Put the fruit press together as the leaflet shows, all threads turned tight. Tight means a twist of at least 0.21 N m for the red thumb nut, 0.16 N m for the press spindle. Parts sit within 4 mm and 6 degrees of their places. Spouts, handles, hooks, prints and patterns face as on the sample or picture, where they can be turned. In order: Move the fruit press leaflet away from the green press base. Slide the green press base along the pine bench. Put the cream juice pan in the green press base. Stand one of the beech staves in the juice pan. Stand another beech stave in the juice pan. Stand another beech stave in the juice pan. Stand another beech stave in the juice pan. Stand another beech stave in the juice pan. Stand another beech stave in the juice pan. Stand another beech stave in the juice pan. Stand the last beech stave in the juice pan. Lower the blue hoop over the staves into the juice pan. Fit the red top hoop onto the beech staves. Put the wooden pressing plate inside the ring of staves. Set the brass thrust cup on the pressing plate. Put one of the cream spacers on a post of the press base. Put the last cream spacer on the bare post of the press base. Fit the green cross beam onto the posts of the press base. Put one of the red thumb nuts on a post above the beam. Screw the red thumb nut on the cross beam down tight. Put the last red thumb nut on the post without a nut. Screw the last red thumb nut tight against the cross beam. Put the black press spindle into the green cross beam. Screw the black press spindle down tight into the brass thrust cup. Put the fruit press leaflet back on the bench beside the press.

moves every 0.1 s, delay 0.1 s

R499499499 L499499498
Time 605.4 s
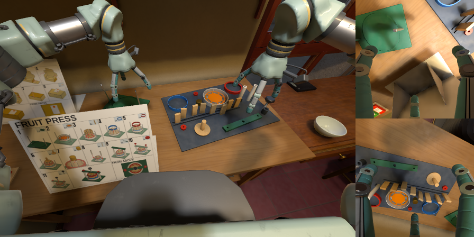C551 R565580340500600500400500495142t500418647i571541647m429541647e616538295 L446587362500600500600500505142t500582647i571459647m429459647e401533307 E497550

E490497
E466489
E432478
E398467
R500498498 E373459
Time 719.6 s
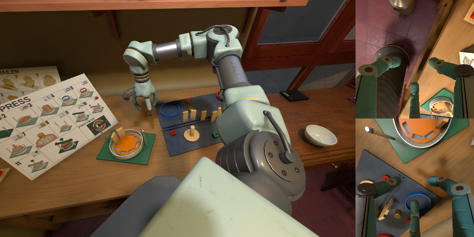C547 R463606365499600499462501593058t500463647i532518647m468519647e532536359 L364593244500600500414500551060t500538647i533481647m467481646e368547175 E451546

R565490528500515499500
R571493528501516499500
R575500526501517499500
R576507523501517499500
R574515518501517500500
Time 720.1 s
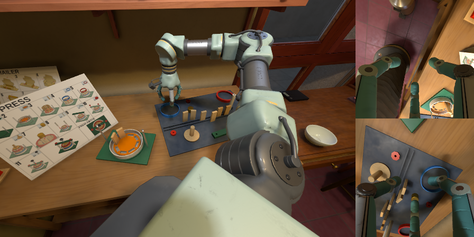C547 R491604377500600499484501599058t500463647i532518647m468519647e556539356 L364593244500600500414500551060t500538647i533481647m467481646e368547174 E451546

R570521514501516500500
R561524511501513500500
R549525509500510499500
R531524506500507499500
R515521502
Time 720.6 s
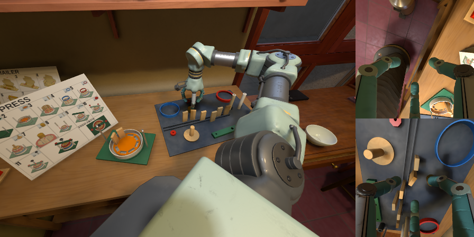C547 R517613383499600500504500600058t500463647i532518647m468519647e577550347 L364593244500600500414500551060t500538647i533481647m467481646e368547175 E451546

R504514500
hold
hold
hold
hold
hold
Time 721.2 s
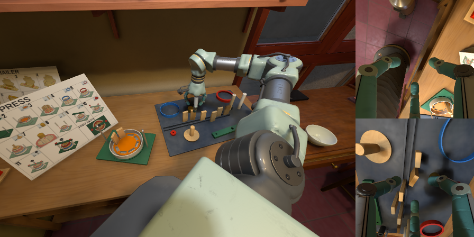C547 R520618384500600500506500600058t500463647i532518647m468519647e579552346 L364593244500600500414500551060t500538647i533481647m467481646e368547175 E451546

R499498498
hold
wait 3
R500503499t500509500i492496500m507495500
R500509499500501500500t500513500i489494500m510494500
R500517499500502500500t500513500i489494500m511494500
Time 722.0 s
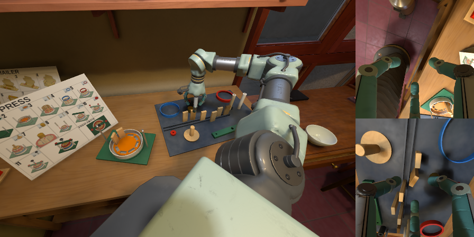C547 R519618383500600500506500600055t500464647i531518647m469518647e579552346 L364593244500600500414500551060t500538647i533481647m467481646e368547175 E451546

R500522499t500513500i489494500m511494500
R500521499t500513500i489494500m511494500
R500517499t500512500i489493500m511493500
R500509498t500505498i493496497m507496497
R500504498t500515491i482489488m518488488
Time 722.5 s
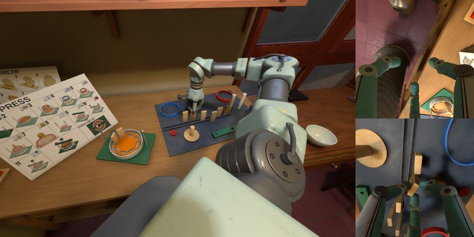C547 R519627383500600500508500600017t500485648i514509647m485509647e578553347 L364593244500600500414500551060t500538647i533481647m467481646e368547175 E451546

Rt500526481i472482475m528482475
Rt500531478i470479472m530480472
Rt500532477i475479475m525479475
Rt500530479i472479472m528479472
hold
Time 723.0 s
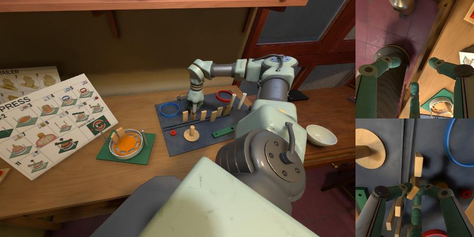C547 R519628383500600500508500600005t500487645i505508642m495508642e578553347 L364593244500600500414500551060t500538647i533481647m467481646e368547175 E451546

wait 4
R501491499
R500481499
R498465498
R495452496
R488442495
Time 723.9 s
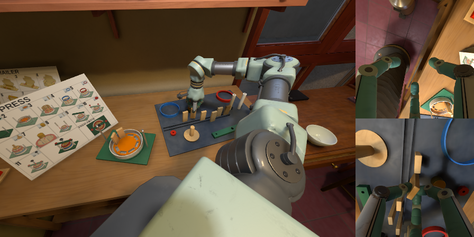C547 R519624383500600500508500600005t500487645i505508642m494508643e578553347 L364593244500600500414500551060t500538647i533481647m467481646e368547175 E451546

R478441493499500499500
R462452490497500499500
R448467487495500499500
R441483486495500499500
R440494485495500498500
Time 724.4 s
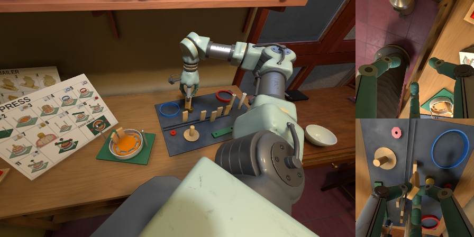C547 R508603381500600497508503600005t500487645i505508642m494508643e571546351 L364593244500600500414500551060t500538647i533481647m467481646e368547175 E451546

R437501482495501498500e440485519
R432505477495501499500e434487517
R427508472494501499500
R425511469494500499500
R425513467494500499500
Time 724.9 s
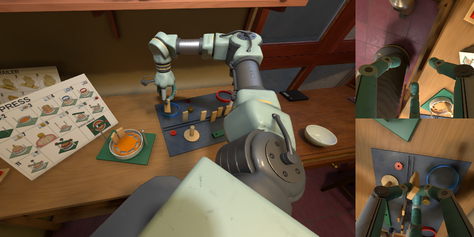C547 R480603373503599490509510599005t500487645i505508642m494508643e546539358 L364593244500600500414500551060t500538647i533481647m467481646e368547175 E451546

R426515466494500499500
R427515466494501499500
R431516467494501499500
R440520472495500500500
R453524479496500500500
